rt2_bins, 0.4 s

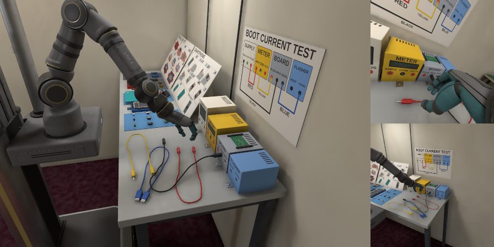R 497 -163 92, 27 16 -95, 72 -69 9, 22, tips 13 22 104, 18 56 105, 4 57 105. Base. Camera 307 -847 541, 22 84 -49, 97 -24 2

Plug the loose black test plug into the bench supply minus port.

0 94 168 121 128 129 222 185 128 128 128 128 128 128 128 128 128 128 128 128
